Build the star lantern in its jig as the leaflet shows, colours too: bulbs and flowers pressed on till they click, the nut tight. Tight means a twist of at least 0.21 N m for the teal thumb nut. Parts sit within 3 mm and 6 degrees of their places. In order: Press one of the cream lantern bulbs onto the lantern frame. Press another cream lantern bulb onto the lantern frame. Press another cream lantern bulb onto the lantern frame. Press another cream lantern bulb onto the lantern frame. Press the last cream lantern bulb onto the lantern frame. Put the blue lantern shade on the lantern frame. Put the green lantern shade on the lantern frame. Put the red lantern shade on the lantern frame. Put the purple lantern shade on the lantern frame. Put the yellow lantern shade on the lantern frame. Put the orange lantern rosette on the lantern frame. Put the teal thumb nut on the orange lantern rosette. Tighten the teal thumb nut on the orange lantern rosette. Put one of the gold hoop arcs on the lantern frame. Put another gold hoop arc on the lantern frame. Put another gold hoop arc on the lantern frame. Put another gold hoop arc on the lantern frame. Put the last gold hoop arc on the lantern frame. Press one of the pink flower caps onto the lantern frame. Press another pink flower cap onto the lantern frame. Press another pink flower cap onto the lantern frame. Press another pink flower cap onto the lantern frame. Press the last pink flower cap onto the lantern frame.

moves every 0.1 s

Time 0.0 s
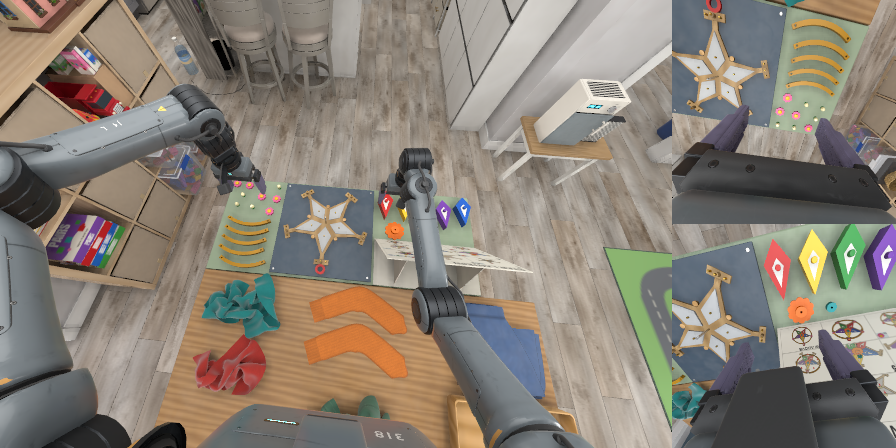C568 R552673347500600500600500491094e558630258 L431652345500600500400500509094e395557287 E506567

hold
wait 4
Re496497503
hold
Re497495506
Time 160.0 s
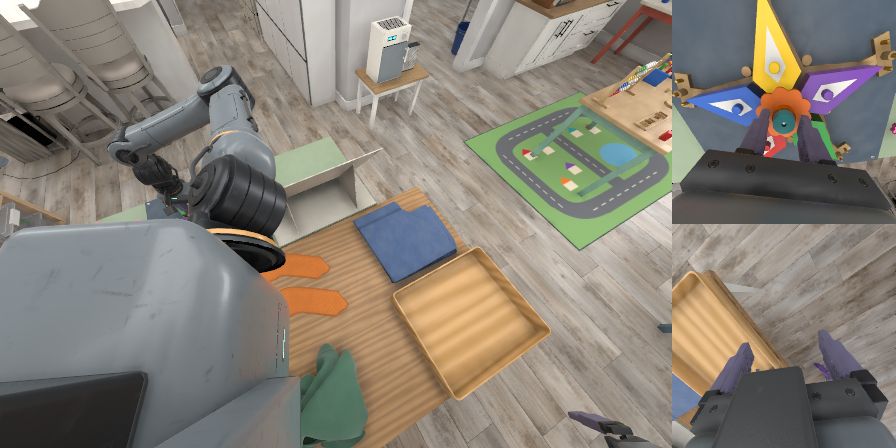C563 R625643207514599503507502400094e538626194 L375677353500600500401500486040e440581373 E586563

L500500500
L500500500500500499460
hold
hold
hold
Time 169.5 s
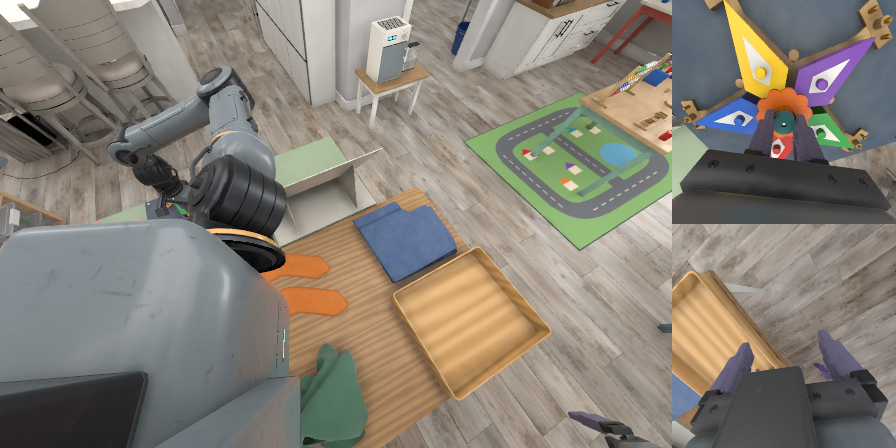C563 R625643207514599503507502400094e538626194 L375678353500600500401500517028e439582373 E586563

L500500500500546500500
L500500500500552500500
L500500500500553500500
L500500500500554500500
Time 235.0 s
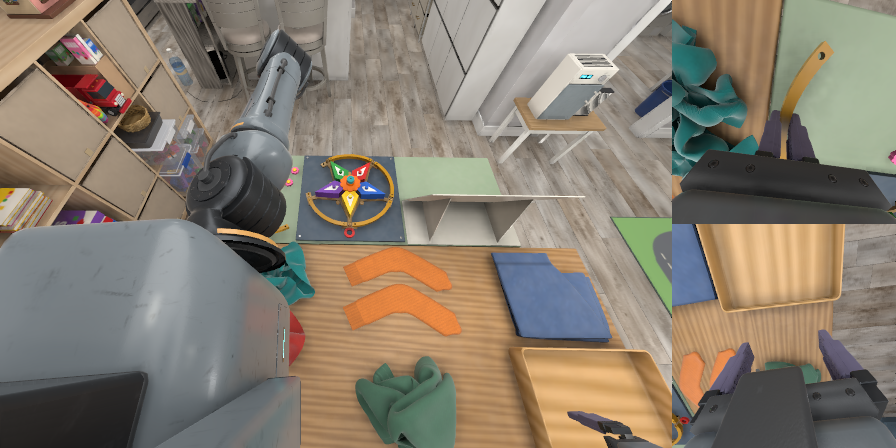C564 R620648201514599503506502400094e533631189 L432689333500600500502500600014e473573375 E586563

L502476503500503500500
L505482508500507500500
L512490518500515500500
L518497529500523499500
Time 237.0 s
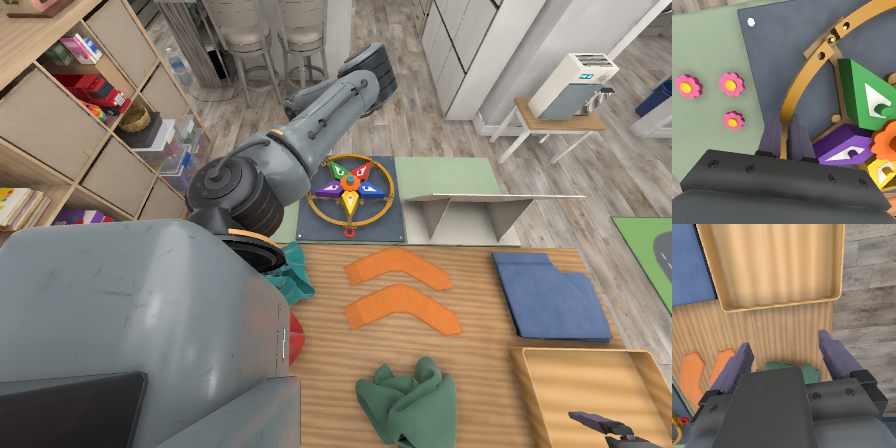C564 R620648201514599503506502400094e533631189 L472688400500600500594500467014e514571360 E586563

L500505501
L500503501500500500500
hold
hold
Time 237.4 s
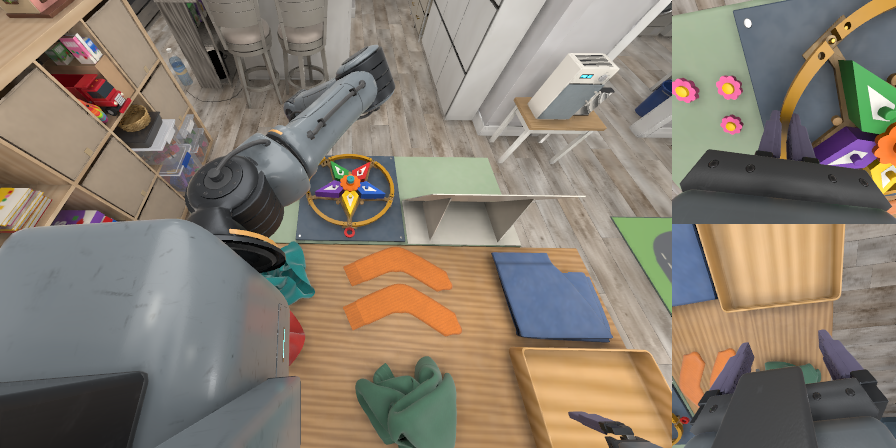C564 R620648201514599503506502400094e533631189 L472689400500600500594500467014e513572360 E586563

hold
L500501500
L500503500
L501505500
L501506500
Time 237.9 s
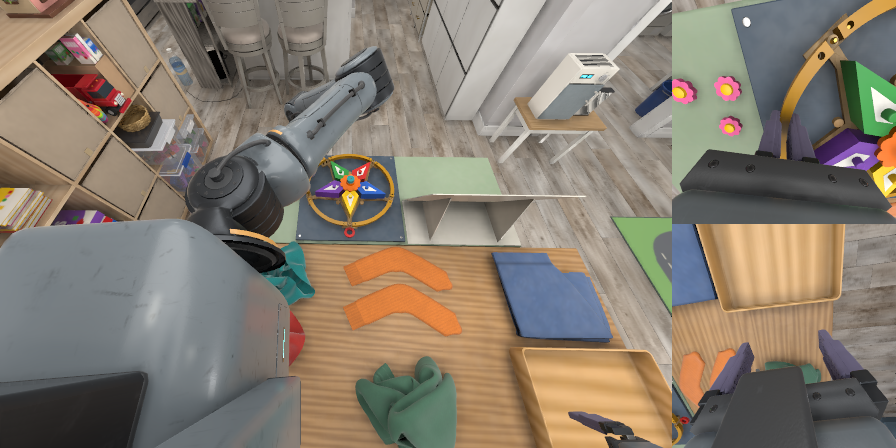C564 R620648201514599503506502400094e533631189 L473691400500600500594500467014e513573360 E586563

L501506500
L500505501
L500505500
L500505500
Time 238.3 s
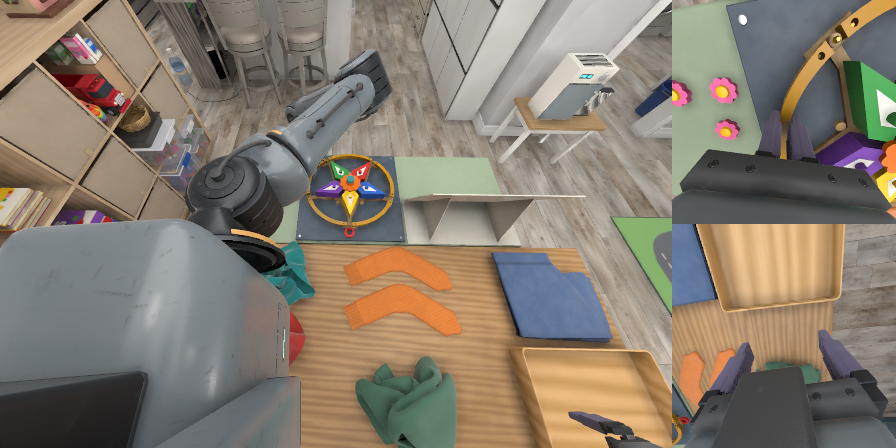C564 R620648201514599503506502400094e533631189 L473693400500600500594500467014e512574361 E586563

L500506500
L500505500
L500503500
hold
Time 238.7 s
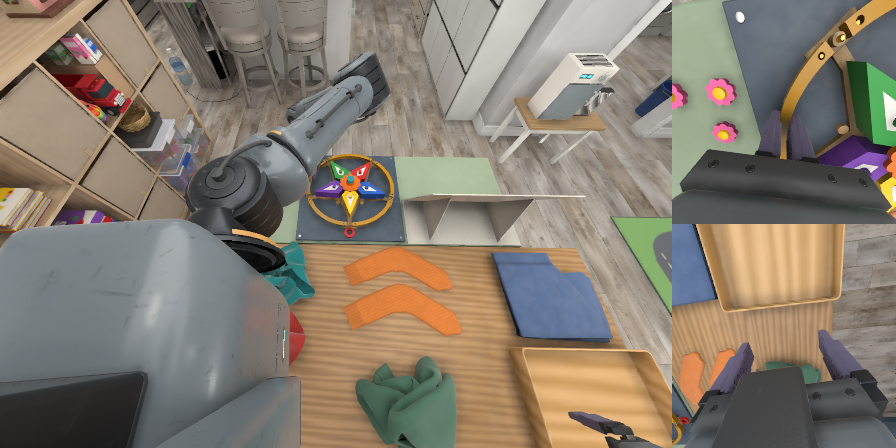C564 R620648201514599503506502400094e533631189 L473695400500600500594500467014e512576361 E586563

L500501500
hold
L500501500500501500536
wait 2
L500500500
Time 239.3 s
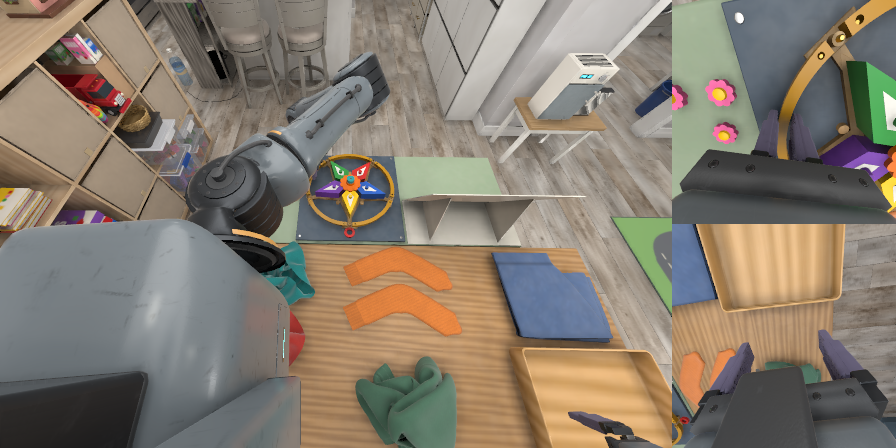C564 R620648201514599503506502400094e533631189 L473695400500600500594500466027e512576361 E586563

hold
hold
hold
hold
hold
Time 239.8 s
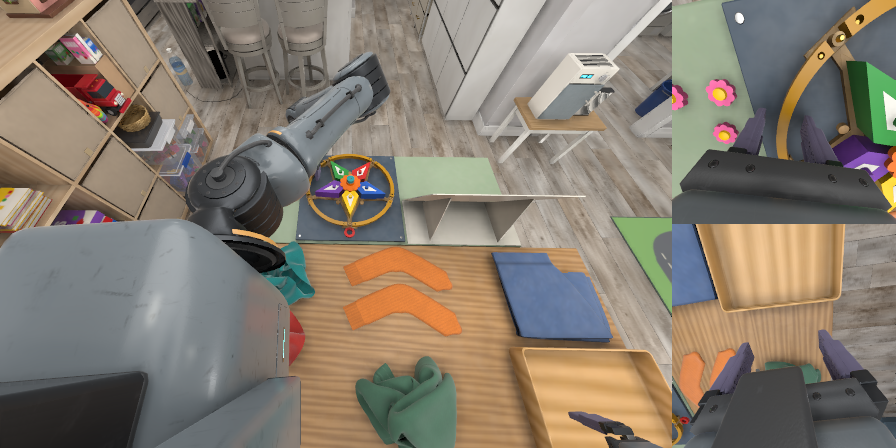C564 R620648201514599503506502400094e533631189 L473695400500600500594500466050e512576361 E586563

L500498500
L500496500
L500491500500499500500
L499485500
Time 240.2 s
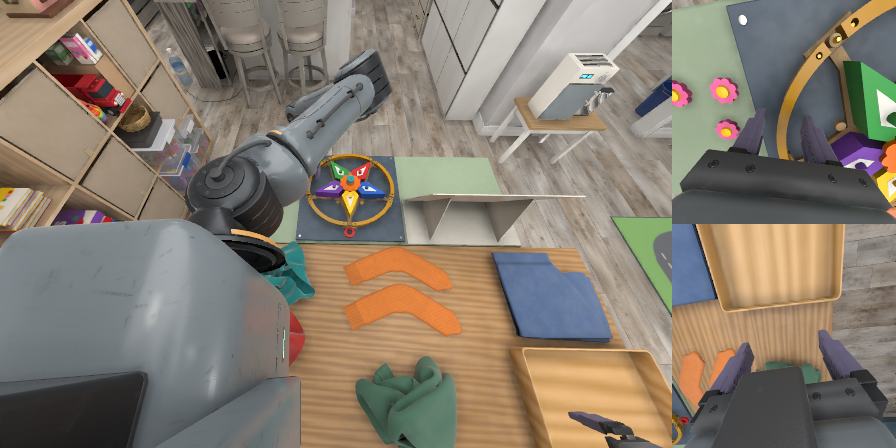C564 R620648201514599503506502400094e533631189 L473692400500600500594500467050e512574361 E586563

L491486504500497500500
L482491508500493500500
L469495513500488500500
L458498517500484500500
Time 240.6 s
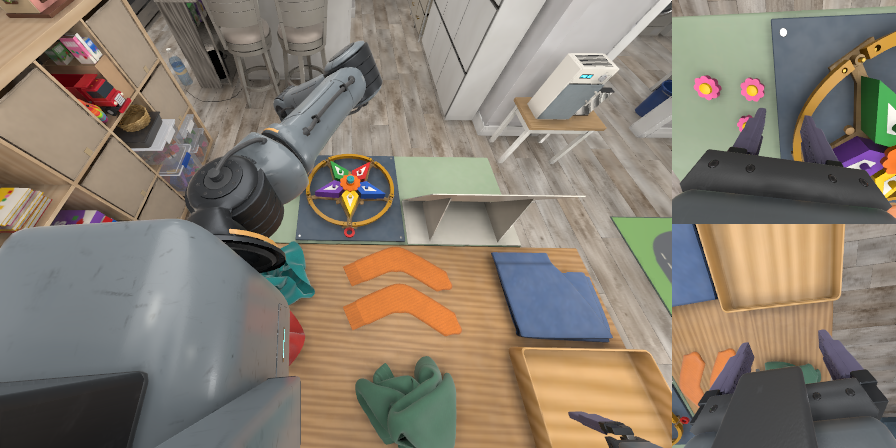C564 R620648201514599503506502400094e533631189 L462688404500600500598500480050e507572364 E586563

L452500519500482500500
L451500520500482500500
L451501521500482500500
L451502521500481500500
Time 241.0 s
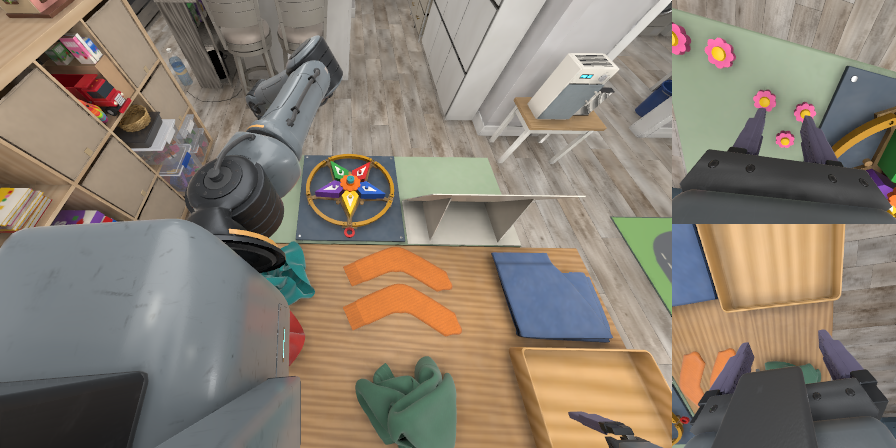C564 R620648201514599503506502400094e533631189 L441689413500600499600500508050e487574372 E586563

L451503520500481500500
L451504520500481500500
L452504521501481500500
L451504521501482500500
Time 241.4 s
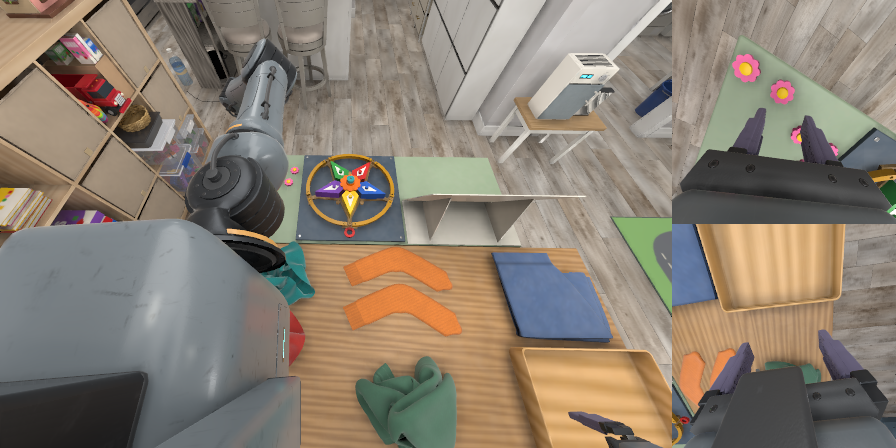C564 R620648201514599503506502400094e533631189 L419690422500600500593500536050e462577375 E586563

L454504519501483500500
L458504517500484500500
L471504513500488500500
L483503507501493501500
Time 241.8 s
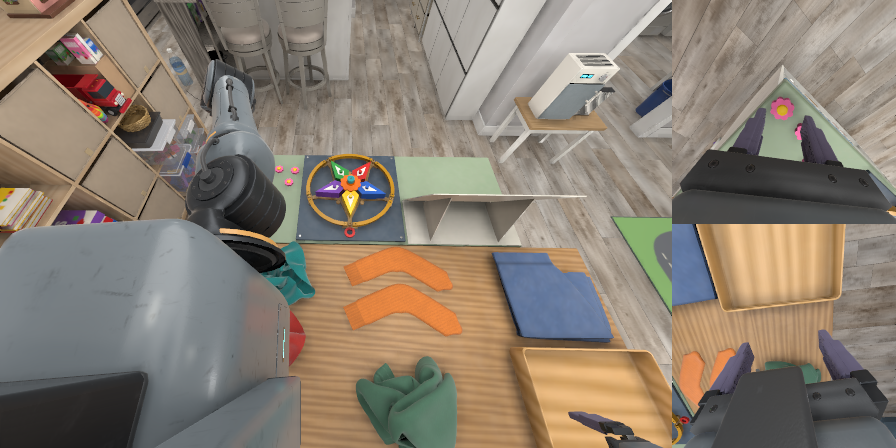C564 R620648201514599503506502400094e533631189 L403692428500600499584500555050e439584370 E586563

L494501504
L498500502500499500500
hold
hold
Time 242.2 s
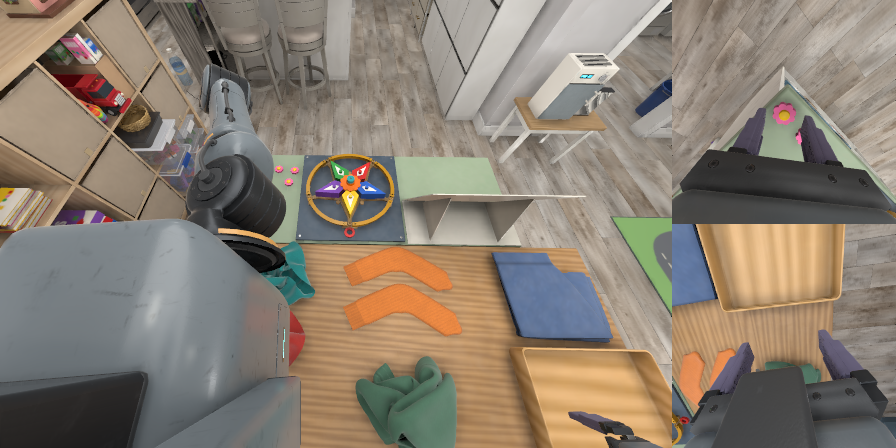C564 R620648201514599503506502400094e533631189 L402692429500600499583500556050e436585369 E586563

hold
hold
L501505499
L502510498500501500500
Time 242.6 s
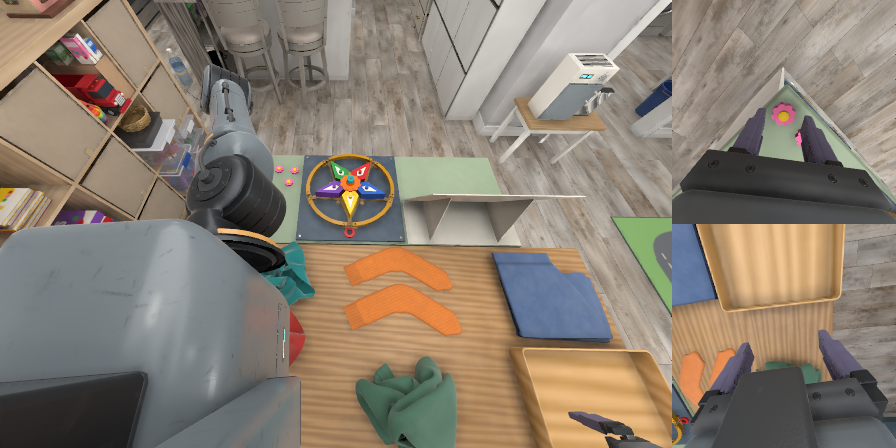C564 R620648201514599503506502400094e533631189 L403694429500600500583500556050e436586369 E586563

L501513498
L500513499e496512496
L499512500e496512495
L501509500e498508497
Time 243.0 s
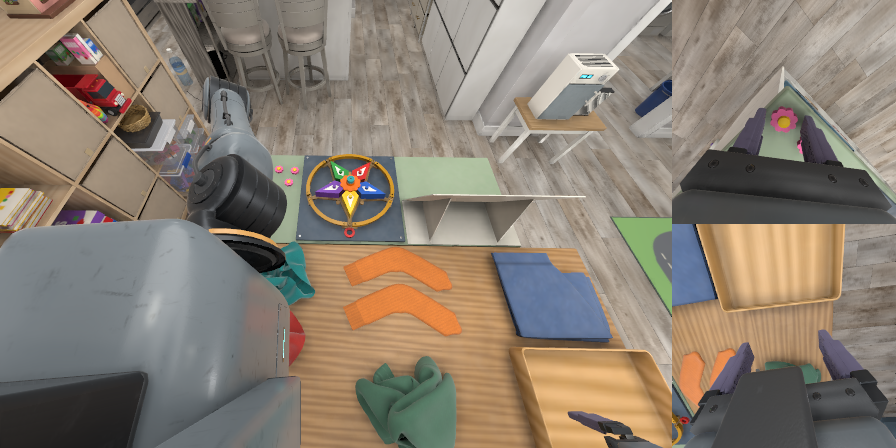C564 R620648201514599503506502400094e533631189 L403699429500600499583500556050e435590368 E586563

L500505500
hold
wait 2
L500500500500500500460
L500500500500500500460
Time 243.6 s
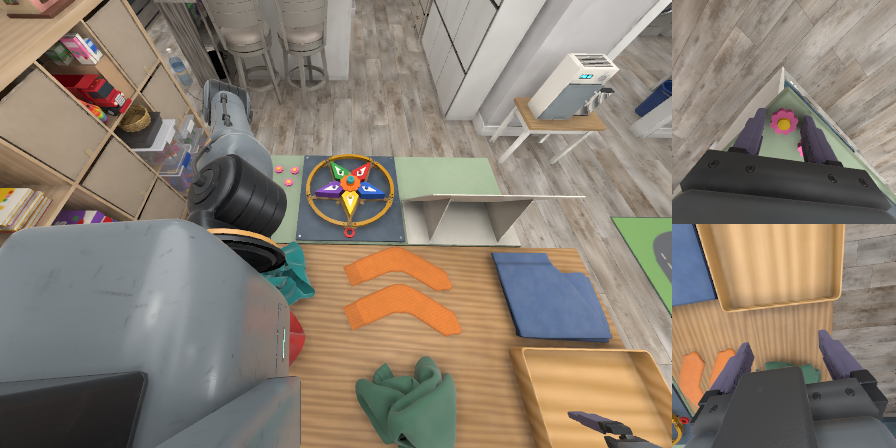C564 R620648201514599503506502400094e533631189 L403700429500600500583500556050e434592367 E586563

L500500500500500500460
L500500500500500500460
L500500500500500500464
hold
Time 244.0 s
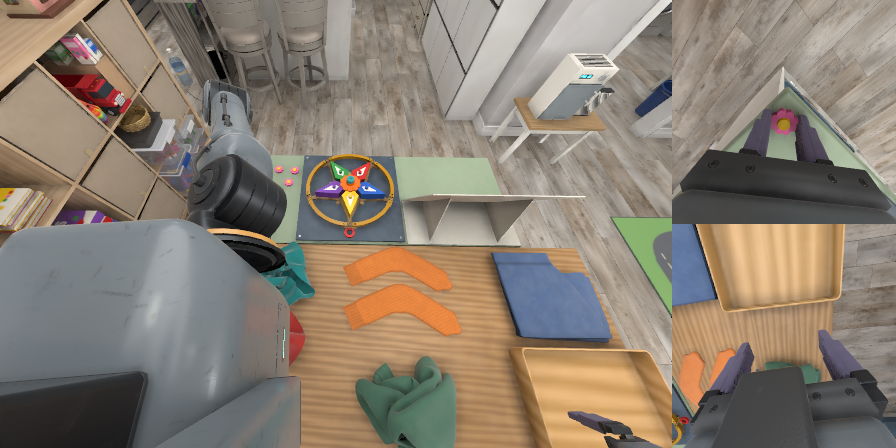C564 R620648201514599503506502400094e533631189 L403700429500600500583500556035e434592367 E586563

L500498500
L500494500
L503487501
L507478500501501500500
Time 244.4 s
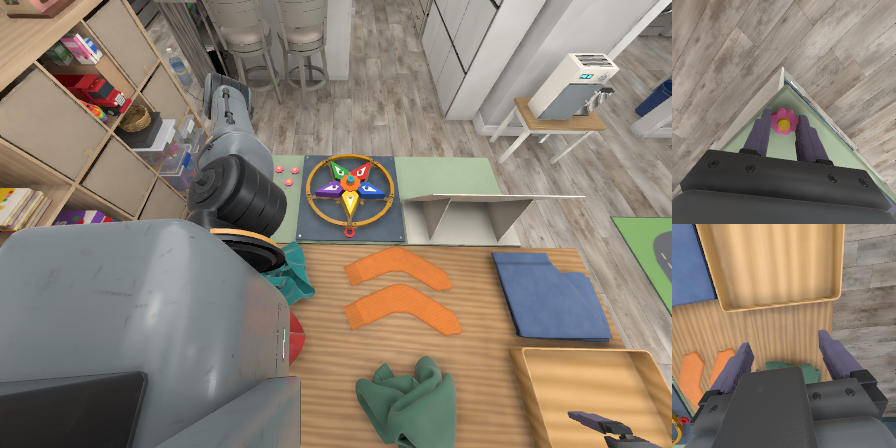C564 R620648201514599503506502400094e533631189 L404696429500600500583500556035e436589369 E586563

L517473499500504500500
L532472498499507500500
L544477497499509500500
L551485496500511500500
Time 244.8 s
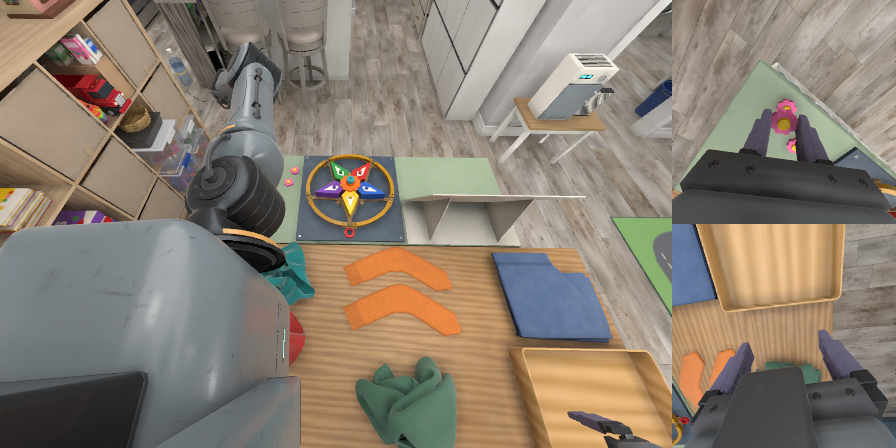C564 R620648201514599503506502400094e533631189 L416686428500600500588500547035e454578374 E586563

L553492495500511500500
L553497495499512500500
L554500496499512500500
L554500497500511500500
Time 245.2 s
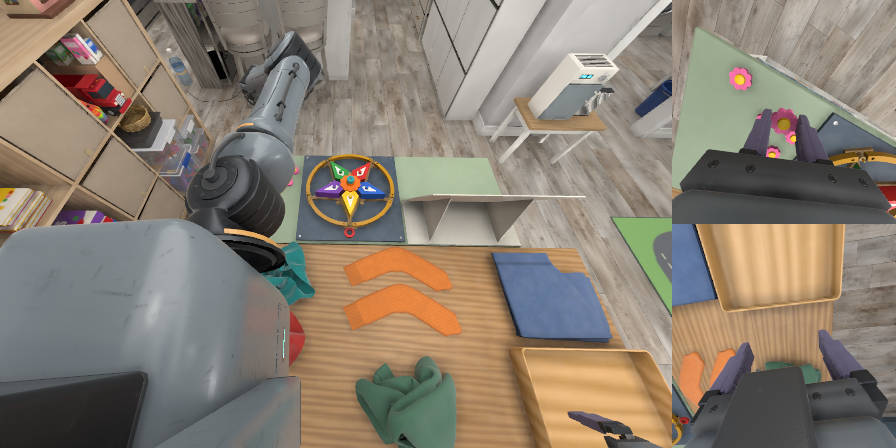C564 R620648201514599503506502400094e533631189 L439684426500600500595500531035e476574375 E586563

L554500497500511500500
L553500496500512500500
L553500496500512500500
L554500496499511500500
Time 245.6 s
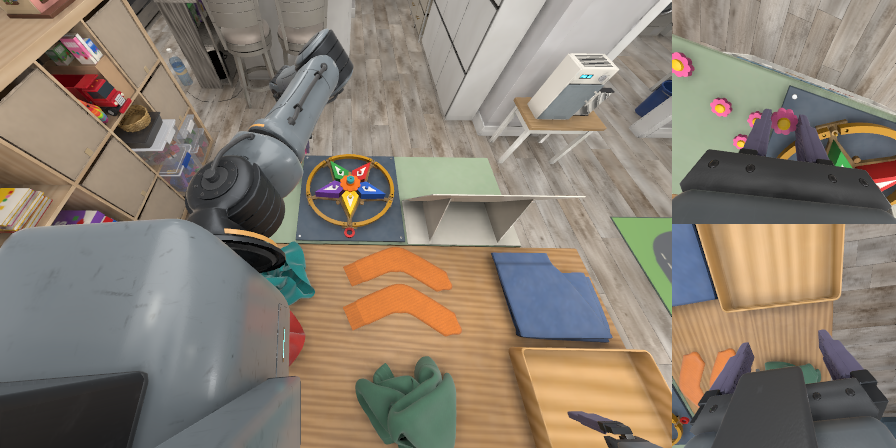C564 R620648201514599503506502400094e533631189 L463684425500600500599500514035e493571371 E586563

L554500497499511500500
L554500497500512500500
L553500496501512500500
L554500496500511500500
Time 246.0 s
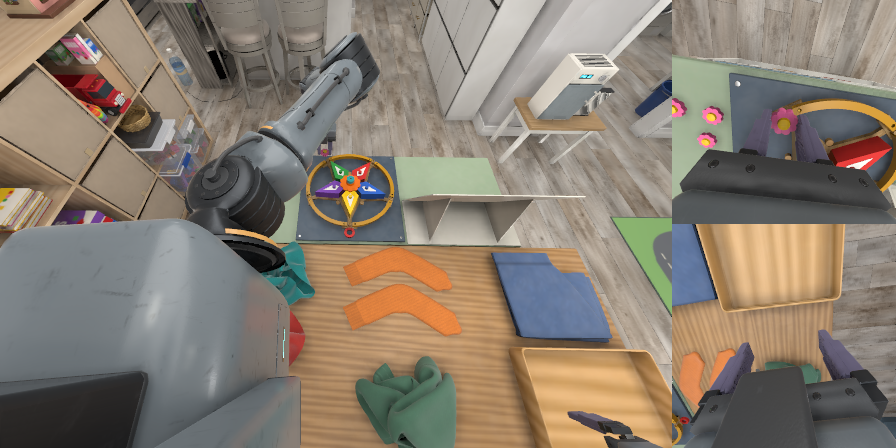C564 R620648201514599503506502400094e533631189 L490684423500600500600500494035e505570365 E586563

L554500496500511500500
L553500497500511499500
L553500497500511499500
L553500496500512500500
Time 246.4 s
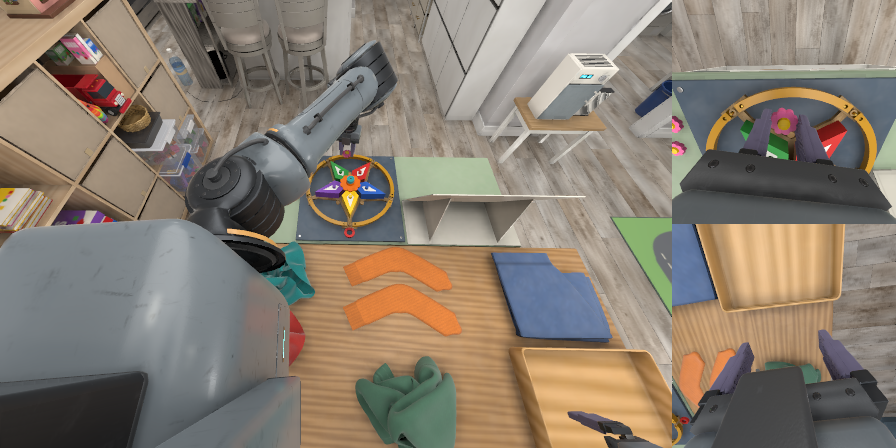C564 R620648201514599503506502400094e533631189 L510684422500600500598500479035e514571360 E586563

L554500496500512500500
L553502497500511500500
L546503497500510500500
L535503498501508499500e506516496
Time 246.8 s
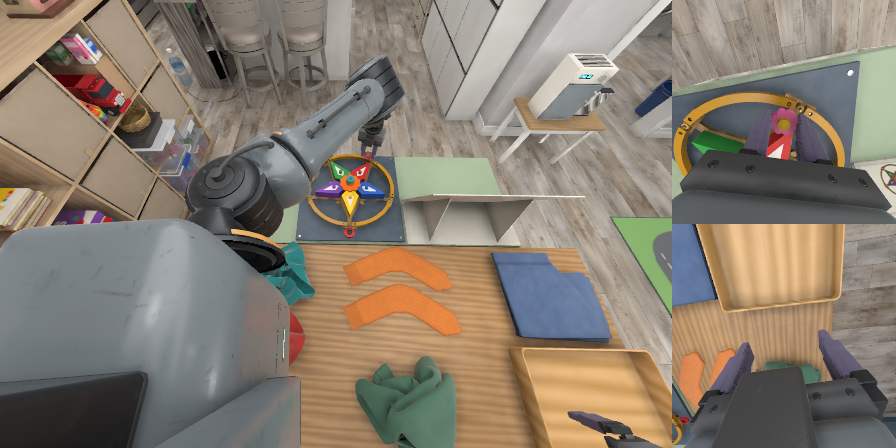C564 R620648201514599503506502400094e533631189 L535685420500600500592500461035e518575357 E586563

L523504499501505499500e504517497
L511505499e500511500
L502504500e499507501
L499504500e499506501
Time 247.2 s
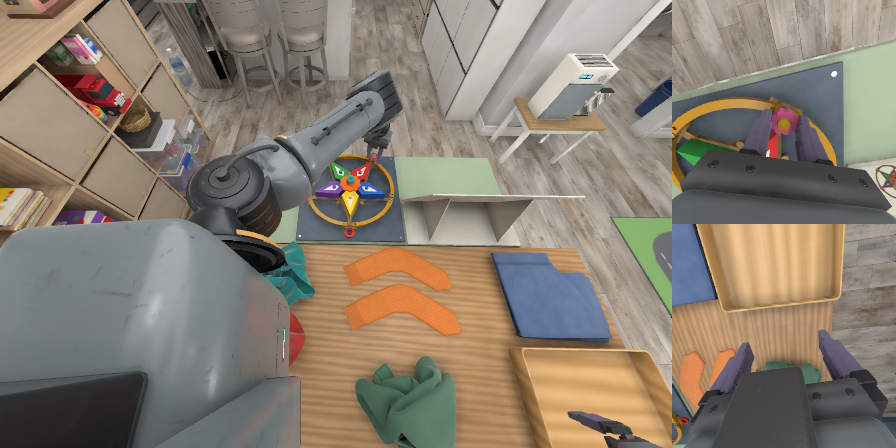C564 R620648201514599503506502400094e533631189 L539686420500600501591500459035e519581356 E586563

L499504500e499506501
L501502500e500506500
hold
hold
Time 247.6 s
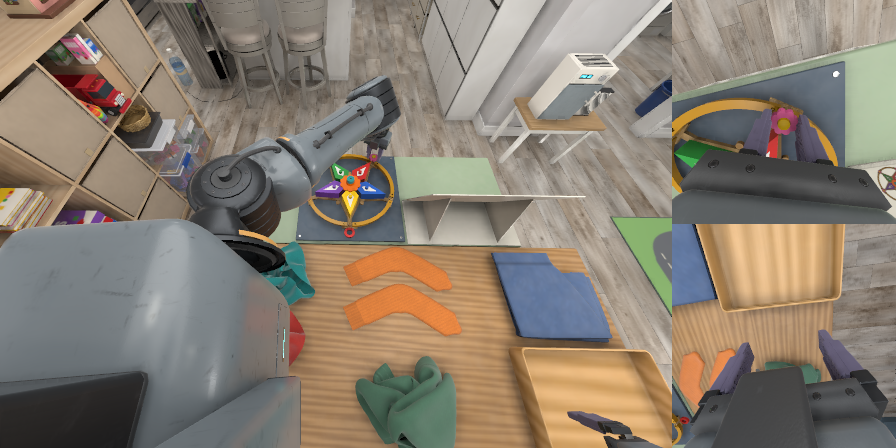C564 R620648201514599503506502400094e533631189 L539688420500600501591500459035e518583356 E586563

L500500500
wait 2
L500501500
L501503500
L501505500
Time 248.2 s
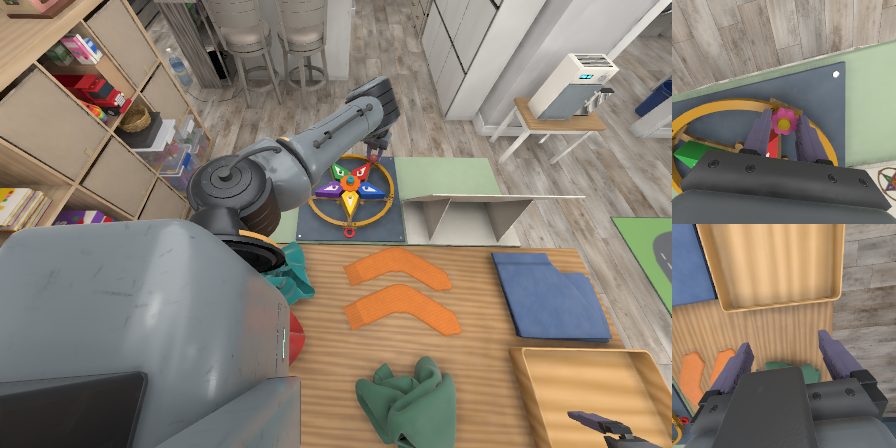C564 R620648201514599503506502400094e533631189 L539688420500600501591500459035e518583356 E586563

L500506500499501500500
L500506500e494510502
L500505500500500500500e497511500
L501506500e497509500
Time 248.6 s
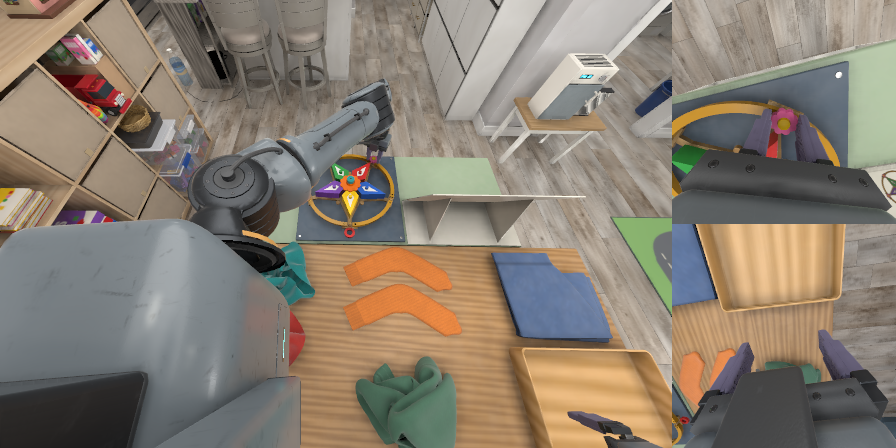C564 R620648201514599503506502400094e533631189 L539691420500600500591500458035e516587357 E586563

L500506500e497505501
L499506500
hold
hold
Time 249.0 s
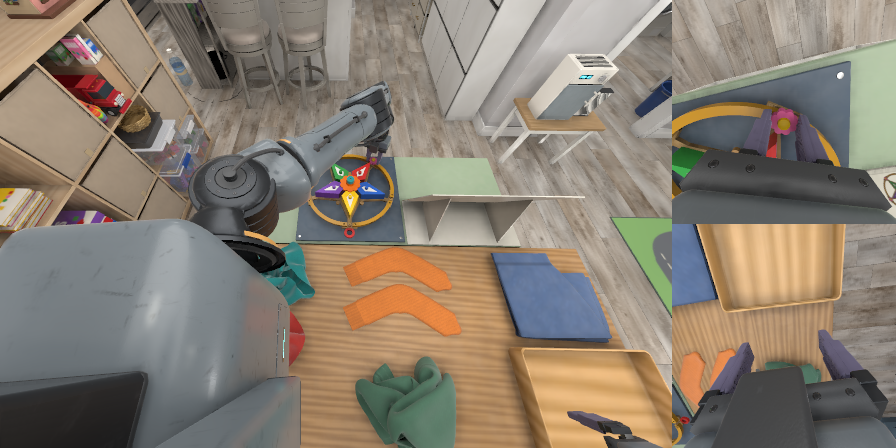C564 R620649201514599503506502400094e533631189 L539692420500600500591500458035e515589357 E586563

L500504500
hold
L500504500501500500515
L500503500
L500501500
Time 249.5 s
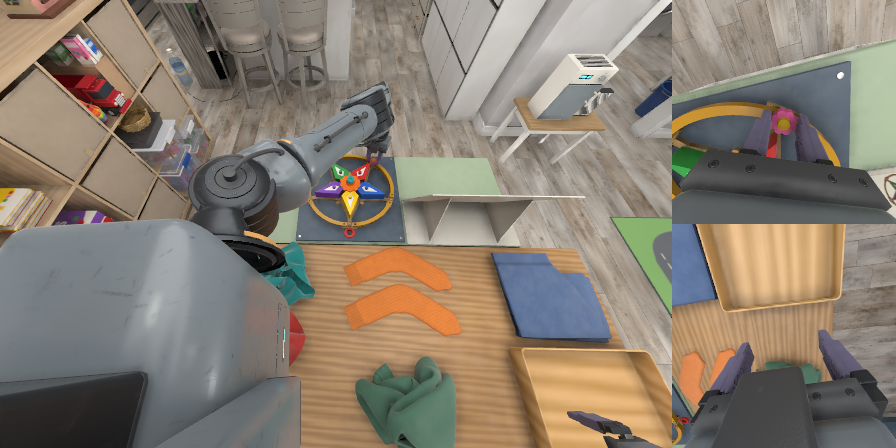C564 R620649201514599503506502400094e533631189 L539692420500600500591500458035e516589357 E586563

L500500500500500500500
hold
L500498500
L500495500
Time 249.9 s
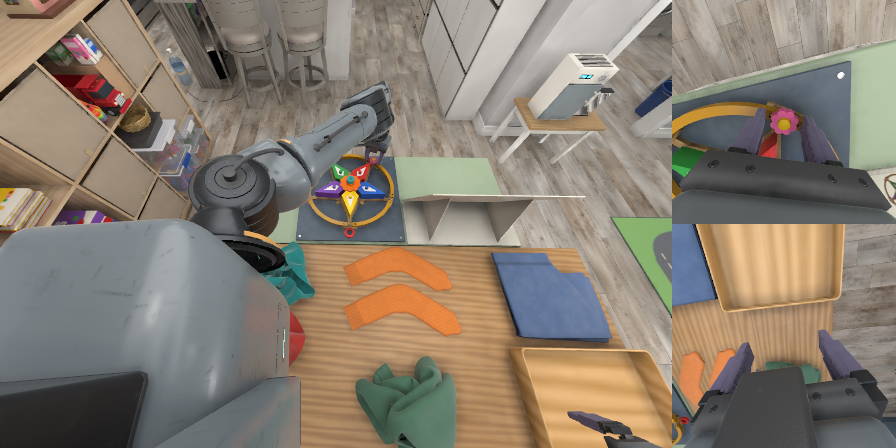C564 R620648201514599503506502400094e533631189 L539692420500600500591500458050e516588357 E586563

L497490500
L492485501500498500500
L480486502500496500500
L465491502500494500500
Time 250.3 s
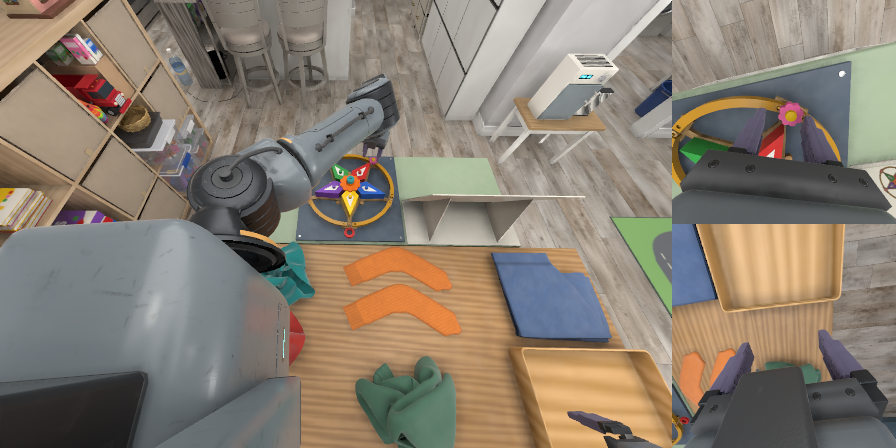C564 R620648201514599503506502400094e533631189 L535687420500600500592500461050e519583355 E586563

L453496502500491500500
L447499503500490500500
L445500504500490500500
L444500504500490500500
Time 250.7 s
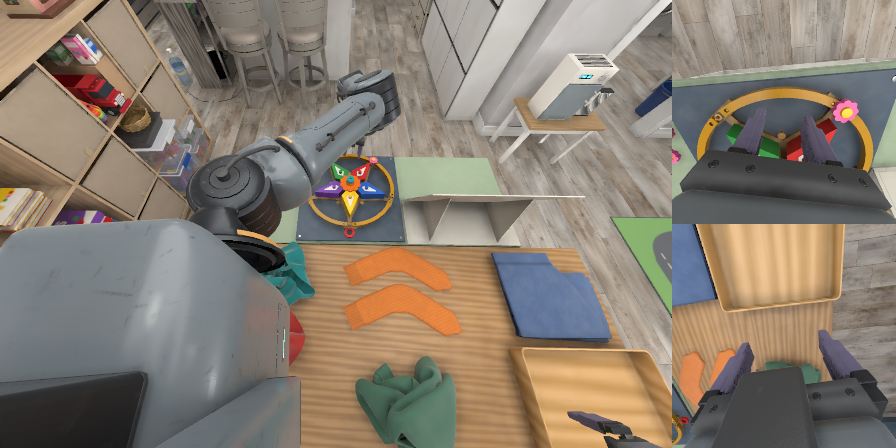C564 R620648201514599503506502400094e533631189 L513686421500600500597500474050e518580356 E586563

L445500504500489500500
L445500503499489501500
L445500503499490501500
L445500504500490500500
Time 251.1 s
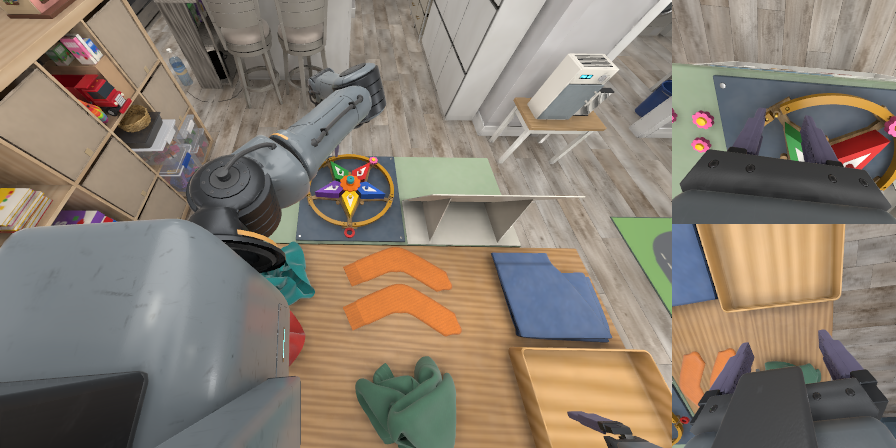C564 R620648201514599503506502400094e533631189 L489685423500600500600500490050e510580362 E586563

L444500504500490500500
L444501503500490500500
L445503503500489500500
L446505503500489500500
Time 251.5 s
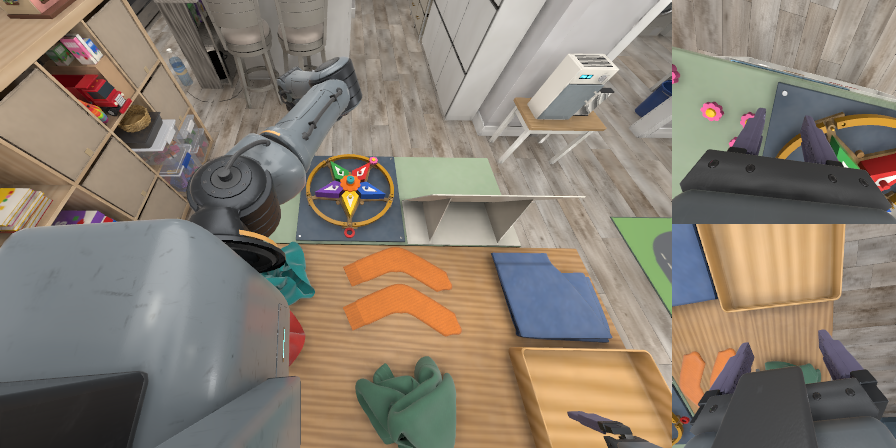C564 R620648201514599503506502400094e533631189 L467686424500600500600500504050e497581369 E586563

L445507504500490500500
L445507504500490500500
L445507504500490501500
L445507504501490500500
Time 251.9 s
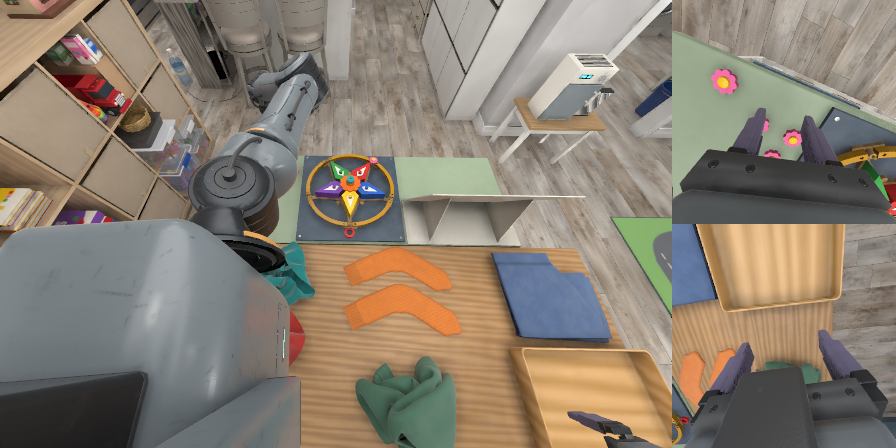C564 R620648201514599503506502400094e533631189 L440689426500600499598500522050e477582374 E586563

L448507504501490500500e445491505
L452506503500491500500e445489501
L467506501500493500500
L481504500500496500500
